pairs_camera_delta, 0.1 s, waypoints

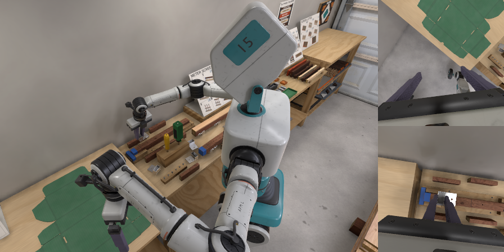R -284 57 1325, -17 62 77, 73 -44 52, 23. L -180 290 687, 0 77 64, -2 -64 77, 128. Base. Camera 1020, -1 -77 -64

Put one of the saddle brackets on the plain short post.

R: position x=+5 y=+15 z=+6 rotation rx=+0.0 ry=+0.4 rz=+0.4 grip=-23 | L: position x=+1 y=+0 z=-1 | base forward=+0 left=+0 turn_left=+0.0
